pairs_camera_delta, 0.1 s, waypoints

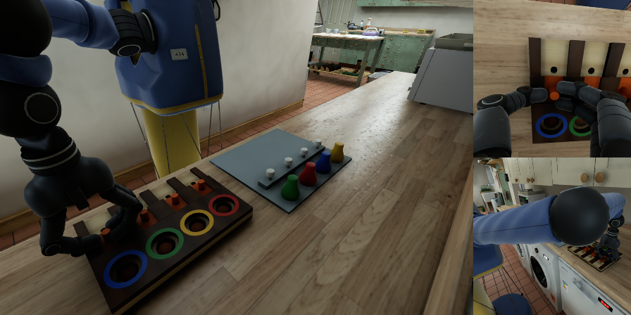R -244 150 428, 5 80 59, 74 -43 52, 13, tips 0 -19 159, 15 17 160, -15 16 160. Camera 1310, 1 -84 -54

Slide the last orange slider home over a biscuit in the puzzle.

position x=+0 y=-9 z=-5 grip=+16 thumb thumb_x=+0 thumb_y=-7 thumb_z=+0 index index_x=+0 index_y=+8 index_z=+0 middle middle_x=+0 middle_y=+9 middle_z=+0
